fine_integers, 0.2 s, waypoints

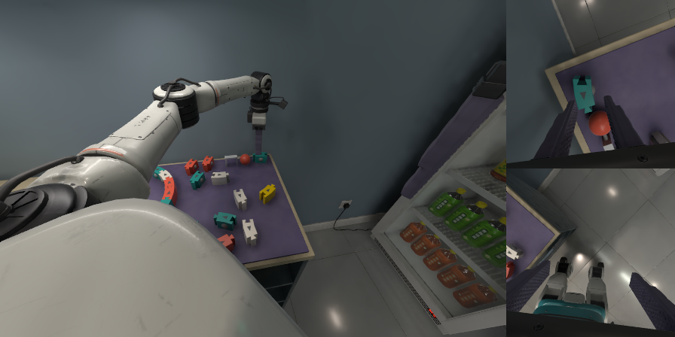R 371 -42 336, 0 0 -100, 0 -100 0, 128. L 571 483 85, -1 0 -100, -74 -68 1, 44. Base. Head 46 40. Camera 130 61 486, 53 55 -64, 72 -70 0
37107,-4219,33600,-31398,13,-34,12800,57101,48309,8465,28736,-12588,-154,4397,0,0,0,8003,7005

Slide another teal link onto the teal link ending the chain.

37070,-4191,33614,-31391,12,-15,12800,58505,48047,7865,28838,-12483,22,4397,-3,2,2,8000,7004
